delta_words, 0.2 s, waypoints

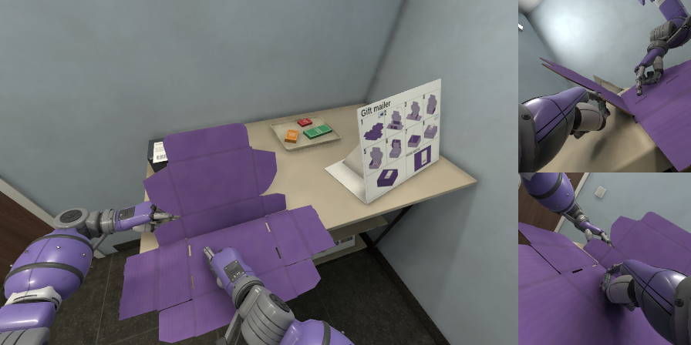R -98 554 190, -23 92 32, -52 -39 76, 0, tips 33 79 94, 29 111 121, 5 41 64, -10 38 59. L -254 532 306, 63 75 20, -72 66 -23, 0, tips 33 -78 94, 30 -110 121, 5 -40 64, -10 -38 59. Base. Camera 1358, 0 71 70, 100 0 0

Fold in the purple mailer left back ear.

R left 5 down 10 away 10 tipnear 1 tipright 2t500498502i498492503m500500500r500499500 L left 40 down 10 tipnear 5 ccw 3 tipleft 5t500499500i499500500m500500500r500500500 B500500500
